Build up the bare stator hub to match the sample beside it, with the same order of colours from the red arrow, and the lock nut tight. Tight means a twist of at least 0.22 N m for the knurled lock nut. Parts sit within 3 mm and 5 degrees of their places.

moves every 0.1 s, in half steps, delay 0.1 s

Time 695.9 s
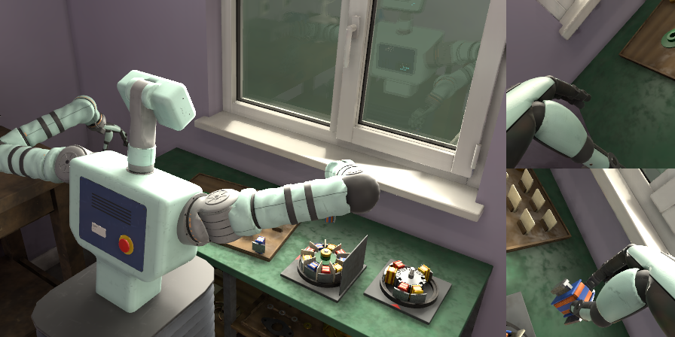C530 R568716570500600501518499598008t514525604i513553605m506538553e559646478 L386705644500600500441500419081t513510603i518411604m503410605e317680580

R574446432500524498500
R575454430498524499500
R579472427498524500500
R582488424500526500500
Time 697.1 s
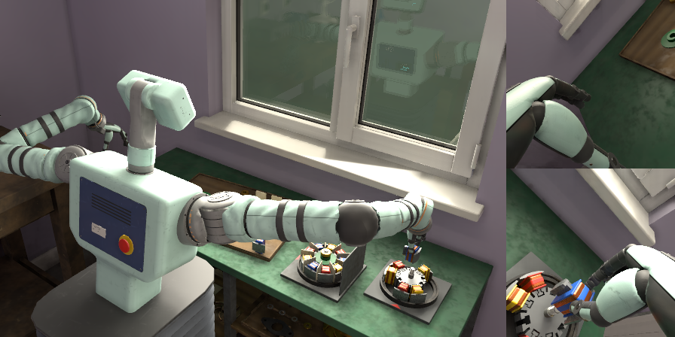C530 R618721524499600501567500575008t513525604i513553605m506538553e554650459 L386705644500600500441500419081t513510603i518411604m503410605e317679580

R547524455500516498500
R533532467500512498500
R518536481
R504538493500502498500
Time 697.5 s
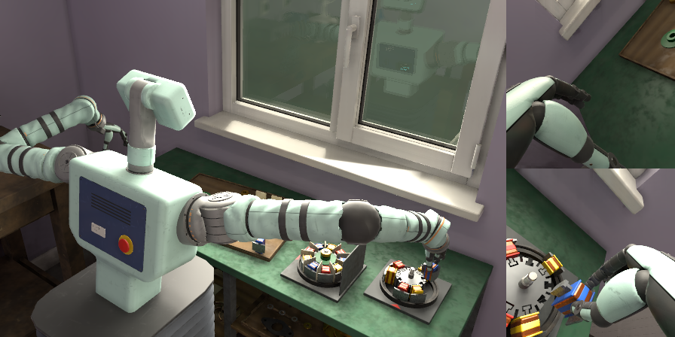C530 R626728517500600501573500569008t513525604i513553605m506538553e556652462 L386705644500600500441500419081t513510603i518411604m503410605e317679580

R500522498
R498504500
hold
hold
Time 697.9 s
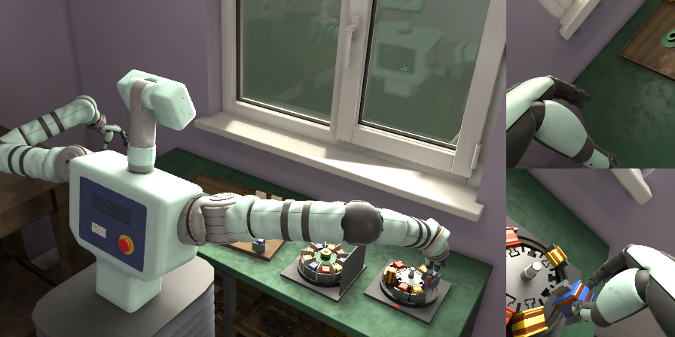C530 R626731517501600500573499568008t513525604i513553605m506538553e557653463 L386705644500600500441500419081t513510603i518411604m503410605e317679580

hold
hold
R498496500
R497496503
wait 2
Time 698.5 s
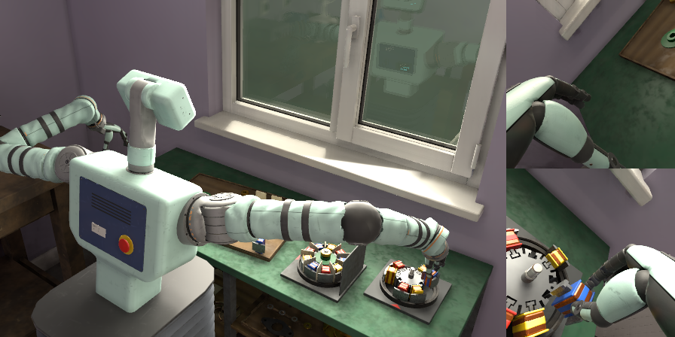C530 R626731517501600500573499568008t513525604i513553605m506538553e557653463 L386705644500600500441500419081t513510603i518411604m503410605e317679580

hold
R498496499
R496498499502502501500
R496502499504502501500
R498506499502500501500
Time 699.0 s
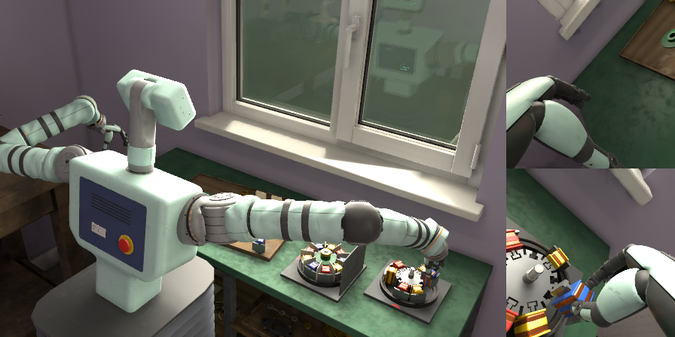C530 R626732517500600502574499568008t513525604i513553605m506538553e557654463 L386705644500600500441500419081t513510603i518411604m503410605e317679580

R498508499
R498506499
R498506499
R498506499
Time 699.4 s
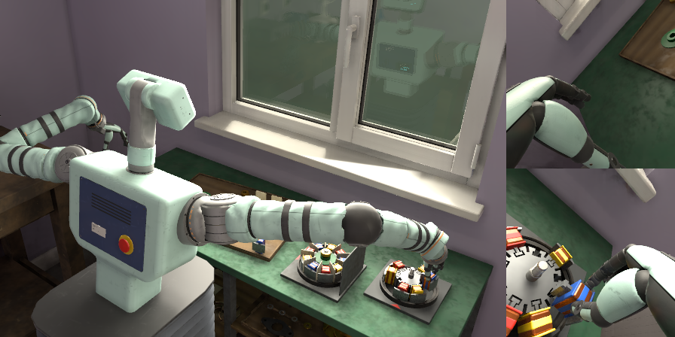C530 R626735517499600502574499568008t513525604i513553605m506538553e557655464 L386705644500600500441500419081t513510603i518411604m503410605e317679580

R498508499
R498508500
R498506500
R500506498
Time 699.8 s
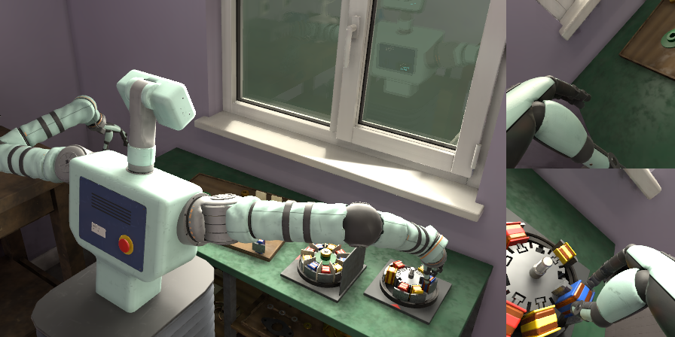C530 R626737517499600502574499568008t513525604i513553605m506538553e558656465 L386705644500600500441500419081t513510603i518411604m503410605e317679580

R500506498
R498506499
R498506499
R498506499
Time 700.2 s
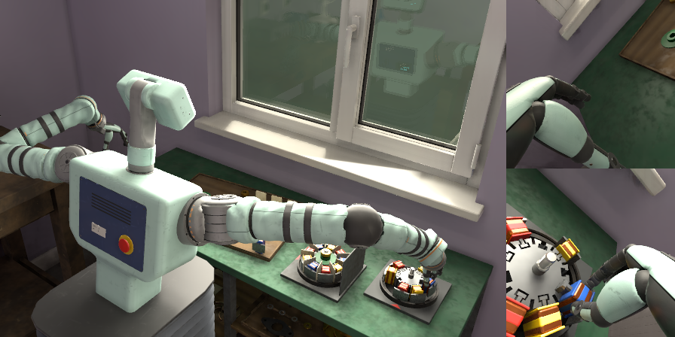C530 R626739517499600502574499568008t513525604i513553605m506538553e558657465 L386705644500600500441500419081t513510603i518411604m503410605e317679580

R498506499
R498508499
R500508500
R500506500
